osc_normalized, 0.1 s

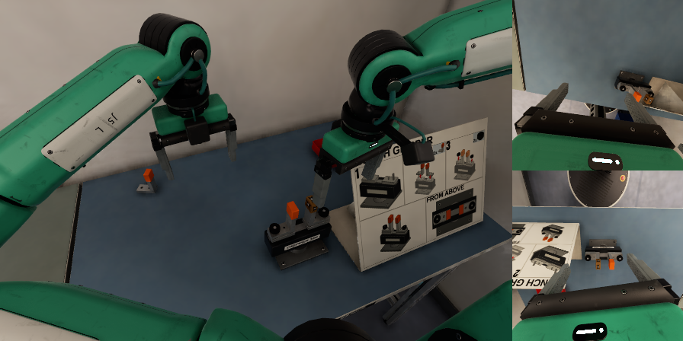R 388 193 305, -1 0 -100, -61 79 0, 110. L 410 455 317, 0 -1 -100, 50 -87 0, 110. Base. Camera 61 310 648, 71 9 -70, 11 -99 -2

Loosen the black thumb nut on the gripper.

[-0.024, 0.054, 0.000, 0.004, -0.007, 0.024, -1.00, -0.002, 0.000, 0.001, 0.000, 0.000, 0.000, -1.00, 0.009, -0.029, -0.016]
